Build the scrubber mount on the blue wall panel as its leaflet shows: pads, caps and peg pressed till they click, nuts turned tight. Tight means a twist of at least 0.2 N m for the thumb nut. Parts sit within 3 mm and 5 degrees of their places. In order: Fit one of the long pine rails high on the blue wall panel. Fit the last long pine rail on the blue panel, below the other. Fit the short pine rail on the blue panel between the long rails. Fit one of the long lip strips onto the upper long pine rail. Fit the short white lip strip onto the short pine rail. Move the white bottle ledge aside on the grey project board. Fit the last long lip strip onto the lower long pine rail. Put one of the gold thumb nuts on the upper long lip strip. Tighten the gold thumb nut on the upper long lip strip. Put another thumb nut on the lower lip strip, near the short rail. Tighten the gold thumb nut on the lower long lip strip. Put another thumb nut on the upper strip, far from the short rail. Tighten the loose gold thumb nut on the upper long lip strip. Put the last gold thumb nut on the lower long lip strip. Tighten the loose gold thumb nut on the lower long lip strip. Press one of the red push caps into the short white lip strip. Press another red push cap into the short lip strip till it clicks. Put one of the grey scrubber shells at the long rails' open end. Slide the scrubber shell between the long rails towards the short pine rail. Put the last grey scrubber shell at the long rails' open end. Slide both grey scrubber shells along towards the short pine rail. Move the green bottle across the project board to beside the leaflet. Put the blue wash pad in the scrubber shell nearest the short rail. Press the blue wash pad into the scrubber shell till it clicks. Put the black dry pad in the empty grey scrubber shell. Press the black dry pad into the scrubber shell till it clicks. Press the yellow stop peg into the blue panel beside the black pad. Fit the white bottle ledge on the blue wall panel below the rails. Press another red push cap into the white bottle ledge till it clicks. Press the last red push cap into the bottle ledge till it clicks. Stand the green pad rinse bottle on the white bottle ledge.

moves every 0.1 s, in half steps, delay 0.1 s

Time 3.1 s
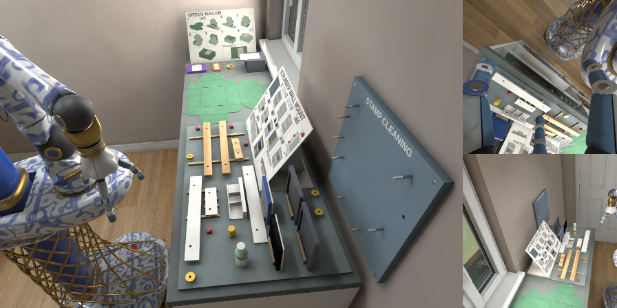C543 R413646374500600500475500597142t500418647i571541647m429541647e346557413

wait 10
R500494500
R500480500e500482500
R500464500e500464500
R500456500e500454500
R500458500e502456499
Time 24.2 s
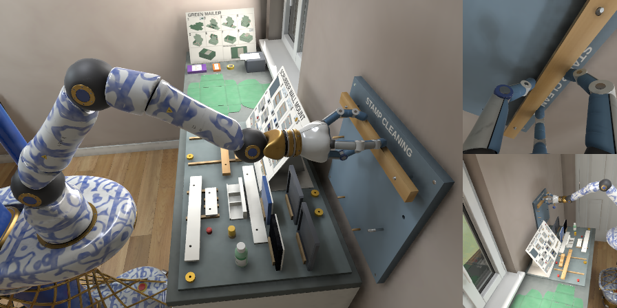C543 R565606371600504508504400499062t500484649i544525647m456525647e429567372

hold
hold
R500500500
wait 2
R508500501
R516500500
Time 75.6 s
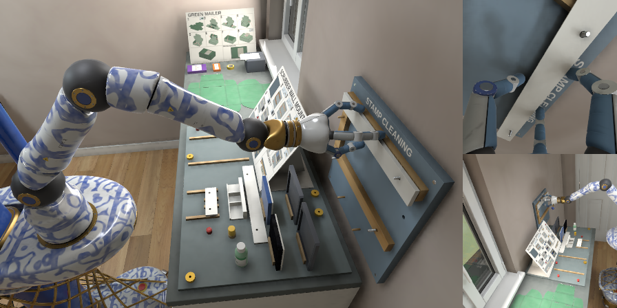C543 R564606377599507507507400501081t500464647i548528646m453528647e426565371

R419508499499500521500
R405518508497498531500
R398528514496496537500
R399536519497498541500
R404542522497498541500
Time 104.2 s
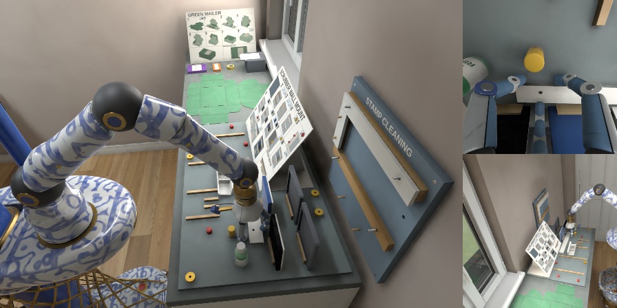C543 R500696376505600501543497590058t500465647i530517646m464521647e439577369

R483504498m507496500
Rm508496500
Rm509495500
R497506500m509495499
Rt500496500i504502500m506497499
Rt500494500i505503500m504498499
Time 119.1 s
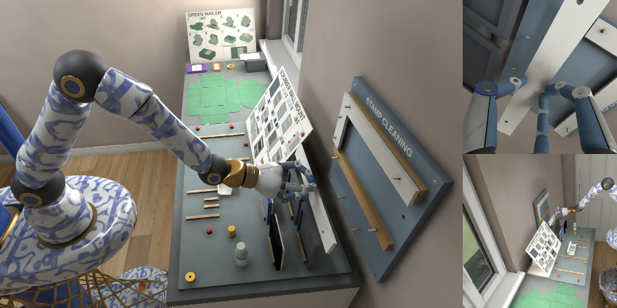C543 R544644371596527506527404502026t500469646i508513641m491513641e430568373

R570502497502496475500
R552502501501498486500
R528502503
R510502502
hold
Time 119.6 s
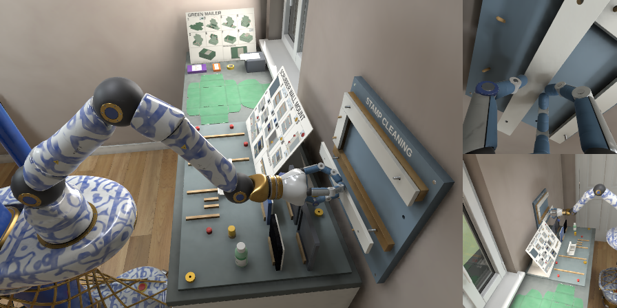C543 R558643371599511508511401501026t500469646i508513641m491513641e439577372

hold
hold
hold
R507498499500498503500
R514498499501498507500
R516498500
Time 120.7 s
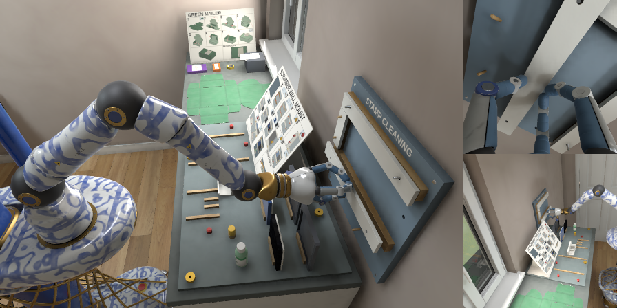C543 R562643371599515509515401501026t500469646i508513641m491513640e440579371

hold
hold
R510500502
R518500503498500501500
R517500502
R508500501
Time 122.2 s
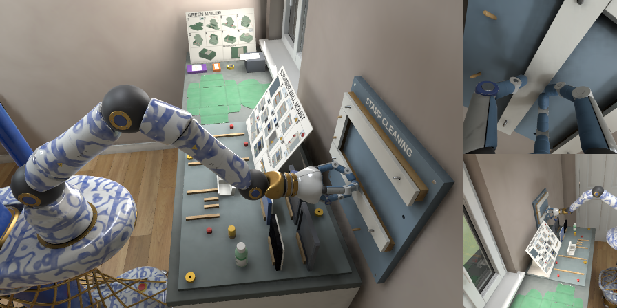C543 R566643371598515509515401501026t500469646i508513640m491513640e442581371

Rt500512496i503495500m498495500
Rt500498500i518504505m483503505
Rt500488501i528510506m472510506
Rt500485501i530511505m471510505
Ri519507502
Rt500495500i508502500m492503500
Ri502500500
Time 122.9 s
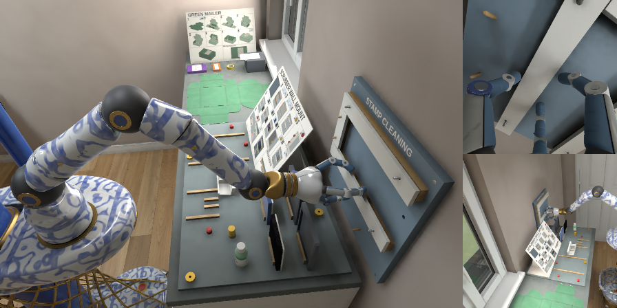C543 R566643371598515509515401501071t500456647i537522647m463522647e442581371

hold
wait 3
R480500498t500506500i495497500m505497500
R459500497501500502500t500511500i490494500m510494500
R439498501501498507500t500512500i490494500m510494500
R423498507501496514500t500511500i490494500m510494500
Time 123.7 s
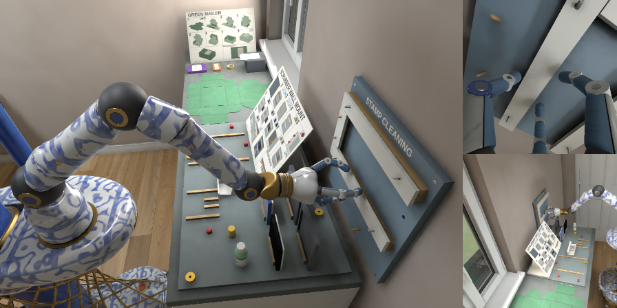C543 R560643371598516509516401501061t500462647i533519647m466520647e438576371

R409500518501494520500t500504499i496498499m504498499
R400500533499494524500t500510497i488493496m512493496
R400502546498492525500t500502500i498499500m503498500
R403504552499490527500t500505499i493496499m506496499
R406506556499490527500t500498501i503502502m497502502
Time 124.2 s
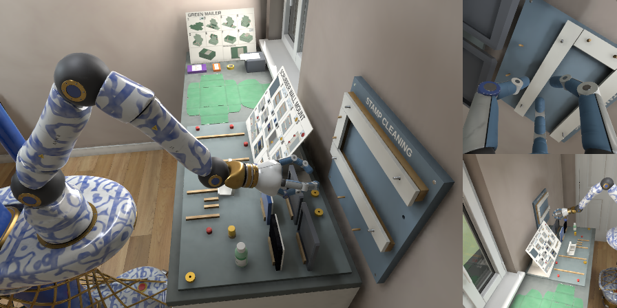C543 R538644378594532513532405503036t500473645i522513645m478513644e424563372

R409506562497490528500t500498501
R411508565496492529500
R414508568496490529500
R415510570496490529500
R416512572494490528500
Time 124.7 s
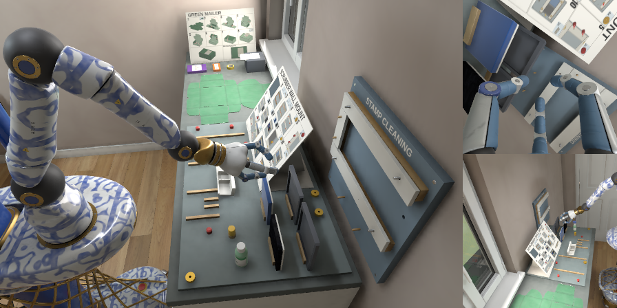C543 R513646394582554520553416508042t500471647i525514646m475515646e406553374

R419514575493490529500
R420516576493488529500
R421516578493488529500
R423518579492488528500
R422520582490488529500
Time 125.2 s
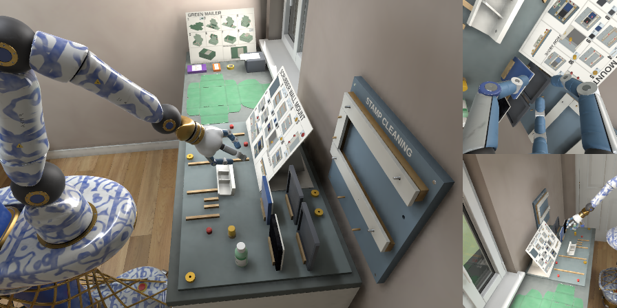C543 R491651413564573523571432519042t500471647i525514646m475515646e395549378

R424524584489488530500
R427526581489488530500
R428530580487488529500
R428532580487488529500
R431538580486486527500
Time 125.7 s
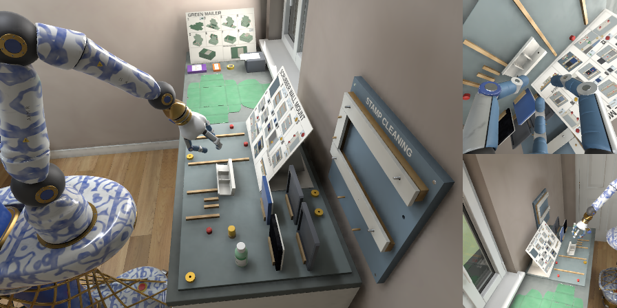C543 R469659436539590520583457534042t500471647i525514646m475515646e393550389

R434544577486486527500
R436550576484486528500
R442558571483484530500
R448568566483484527500
R461580553483486524500
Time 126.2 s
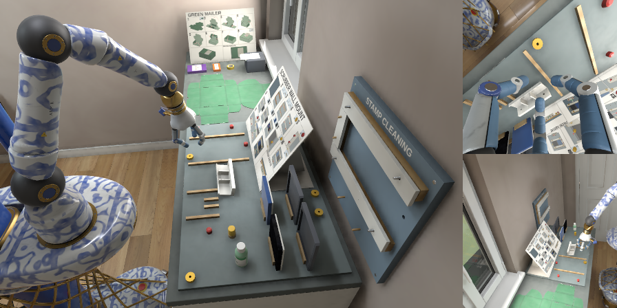C543 R453670454516598510586481548042t500471647i525514646m475515646e400557401

R472586539485488520500
R485574520491492515500
R494554508
R500526500500498503500
R500508497
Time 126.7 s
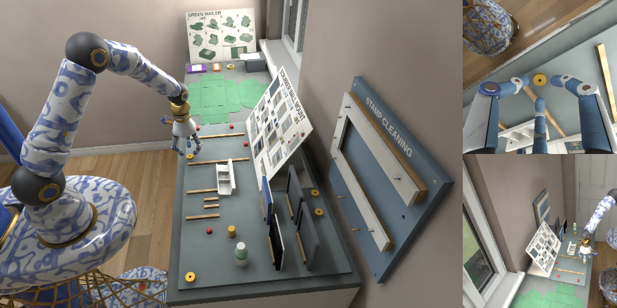C543 R446690462499600500582501557042t500471647i525514646m475515646e410571416

hold
hold
R500508500502502499500t500503500i498499500m502499500
R501520502500502497500t500505500i496498500m504498500
R501524502t500505500
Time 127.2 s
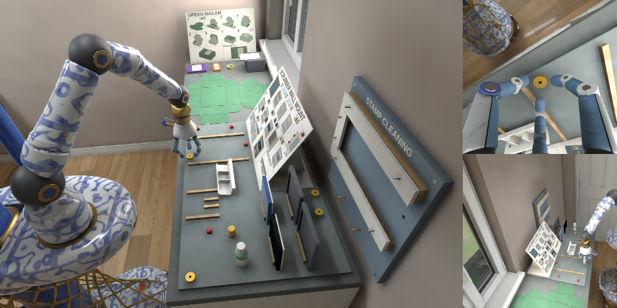C543 R446691462499600500582501557042t500471647i525514646m475515646e411571416

R500522500t500505500i496498500m504498500
R499516498t500505500i496497500m504497500
R500510500t500505500i496497500
Rt500505500i496497500m504497500
Rt500501500i496498500m504498500
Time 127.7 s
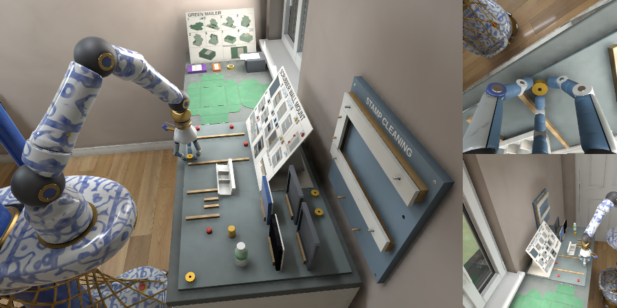C543 R446696462500600500583500556027t500479647i519511647m481511646e412574419

Rt500499500i496498500m504498500
Rt500504498i496498498m504498498
Rt500511496i488493494m512493494
Rt500517492i481489488m519489488
R500496500t500517491i479488486m521488487
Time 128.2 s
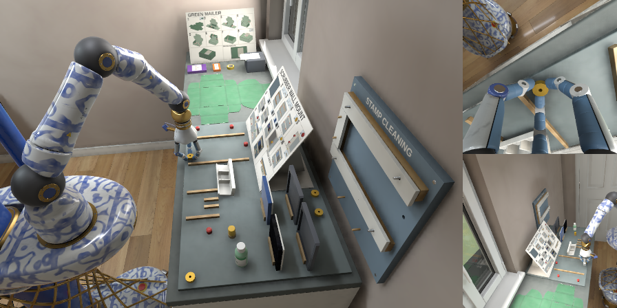C543 R446697462500600500583500556021t500482646i516509647m483509646e412574419

R502478499t500516492i479488487
R502454496m520490488
R508426488502500499500
R519408479502500496500
R529402469502498493500
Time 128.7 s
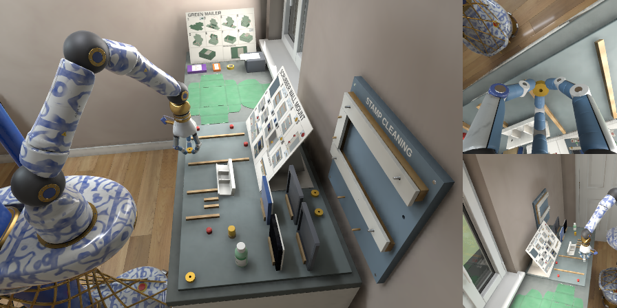C543 R448683460502600501583498556020t500483646i516509646m484509646e408566412

R536404462502498490500
R544410456504498489500
R549414452505498488500
R553418448504498486500
R556422446504498483500m521491489
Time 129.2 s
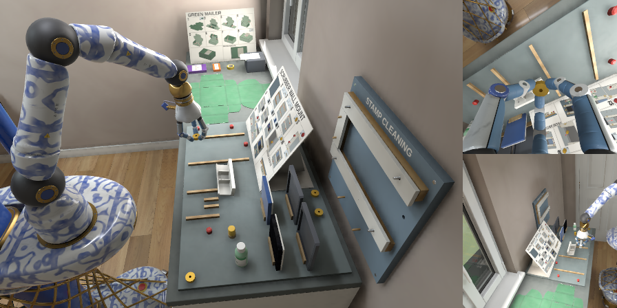C543 R460659449512599506580487558020t500483646i516509646m484509646e401555397

R558426444505498481500
R561430445506496479500
R564432445507496476500
R567434442507496474500
R568436441507496471500
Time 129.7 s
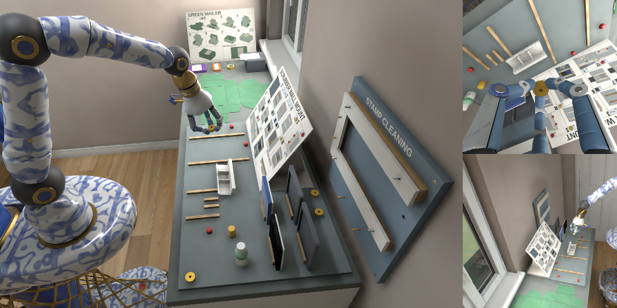C543 R476642436529595512575470559020t500483646i516509646m484509646e396551387

R569438443507494468500
R572442446506494466500
R574444445505494465500
R573448447505494462500
R571452451504496461500
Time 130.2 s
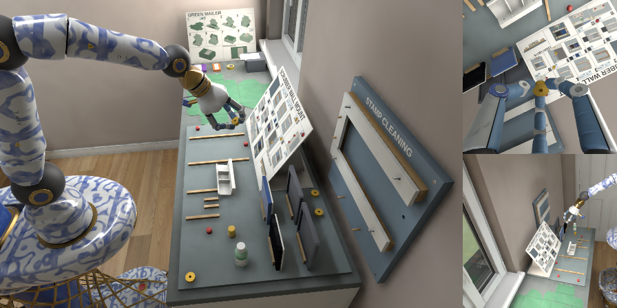C543 R498624420557580520557444560020t500483646i516509646m484509646e390548377

R570456456501496460500
R571460457499498462500
R571466460499500462500
R570470466498500460500
R568472470497502458500i479489487m521492488
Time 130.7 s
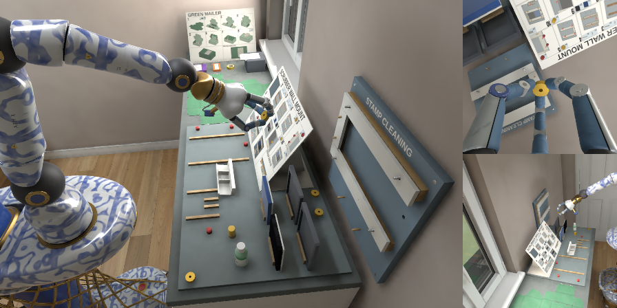C543 R517614409580556521533429562020t500483646i516509646m484509646e393548376

R567476471498504460500
R568478475498506460500
R572482477497506461500
R574484483497508461500
R577488486497510461500
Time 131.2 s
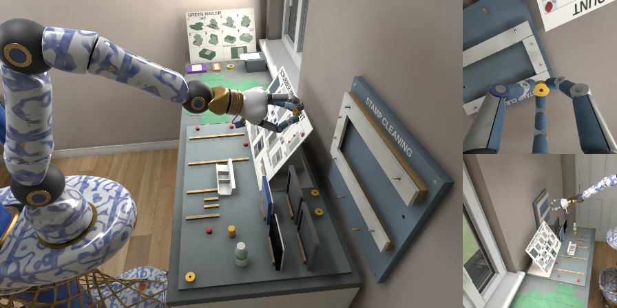C543 R534607402594529516512423563020t500484646i517509646m485510646e401551380

R579492492497510461500e575544537
R581496498498510466500
R571498501501508476500
R551500505501504486500i477490487m519490489
R527502504
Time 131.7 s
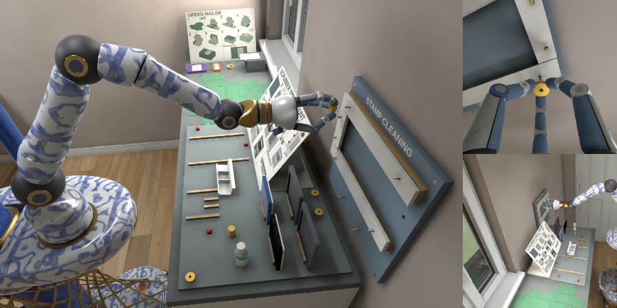C543 R554605400600502508497423564020t500484646i517509646m485510646e419562389

hold
hold
hold
hold
Rm520492489
hold
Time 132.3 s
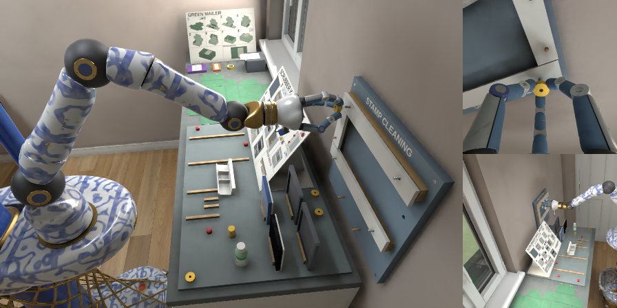C543 R556605401600501508496423564020t500484646i516510646m485510646e422565390

R501500502
hold
hold
hold
R506500498499500498500
R512502495
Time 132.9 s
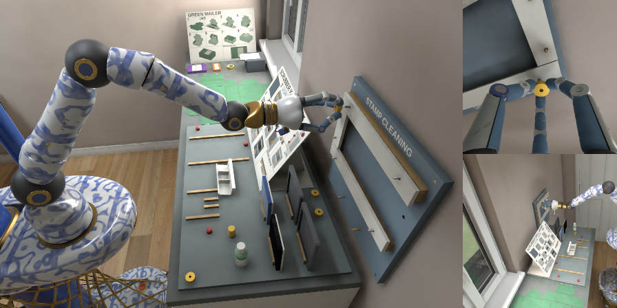C543 R557605401600501508495424564020t500484646i516510646m485510646e423565390

R514502499
R511498501
R506498501
hold
hold
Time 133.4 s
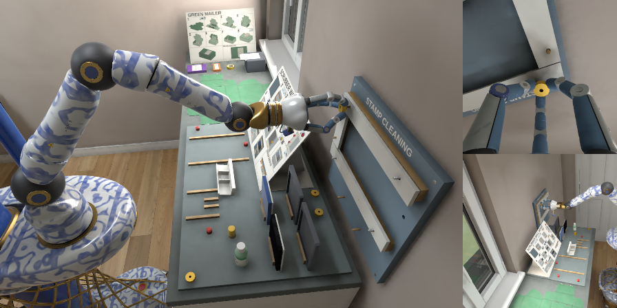C543 R559605400600500508495424564020t500484646i516510646m485510646e425567390

R500500500
hold
R506500501
R511500501
hold
R503500500
hold
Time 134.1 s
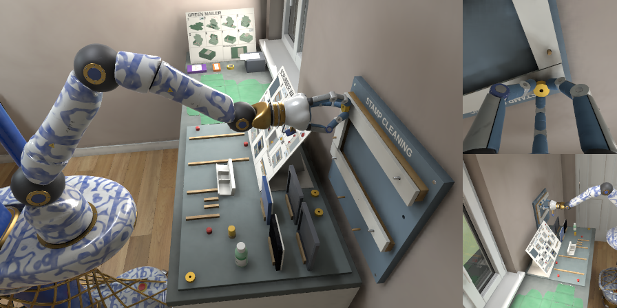C543 R561605400600500508495424564020t500484645i516511646m484511646e426568390

hold
R500498503547500503500t501518490i471485480m527489484
R498498504593500509500t501519489i470484479m528488483
R498496504613500511500t501520489
R498496501614500510500t501520489
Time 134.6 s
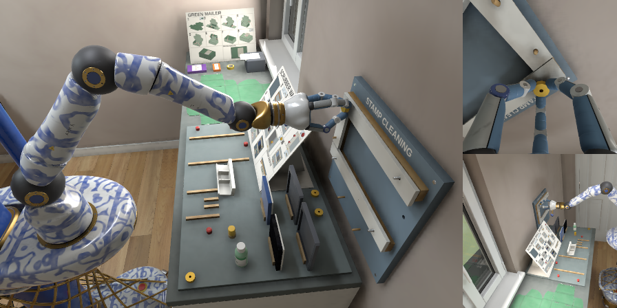C543 R561606401600501508500401516019t500484645i516510646m485511646e427567385

R498496501614498507500
R498496501614498507500t501520489i471486480
R499496498614500510500t501520489i470485479
R499496498613500511500
R499496498614500510500
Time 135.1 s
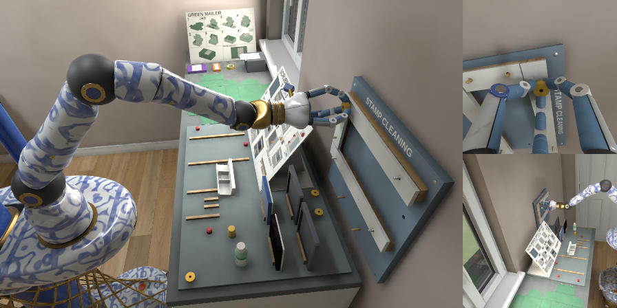C543 R561605401600501508507438422019t500484646i516510646m485511646e429567374

R499498498614500510500
R497498497613500508500
R499500496613500508500
R499500496614500510500
R499500496616498508500t501520489i470486480m527487483
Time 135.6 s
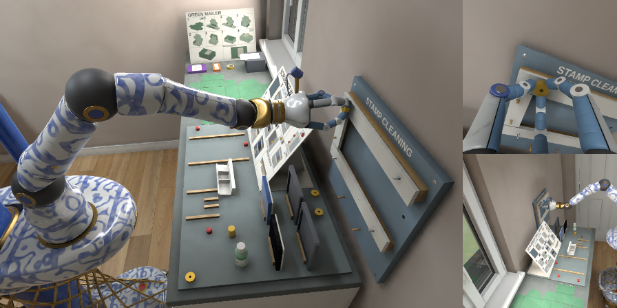C543 R561605401600501508507527404019t500484646i516510646m485511646e431569365

R499502496613498508500
R499504496614500510500t501520489i469486479
R497504497614500510500
R499504498614500510500
R499506498614498510500
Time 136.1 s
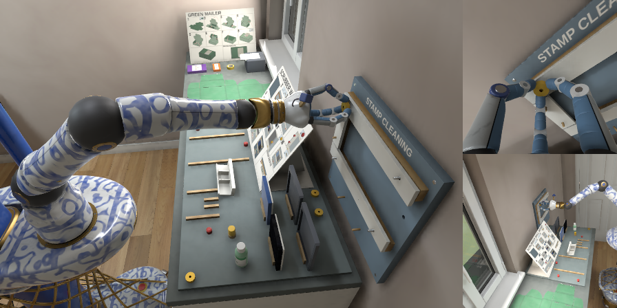C543 R561604401600501508501597476019t500484646i516510646m485510646e435575352

R499506498614498510500
R499506498614498510500
R498506501614500510500
R498506504614498510500e539620447
R498504504606498509500e546662452
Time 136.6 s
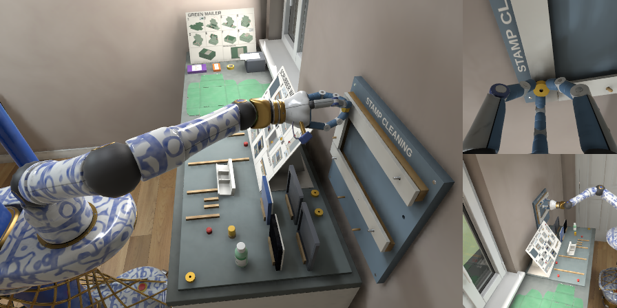C543 R561604401600501508493560579019t500484646i516510646m485510646e443597335

R498504501566500505500e531624475
R498504501526500500500t501519489i470486480m527488483
hold
hold
R498502504494500499500t501515492i477488486m521491488
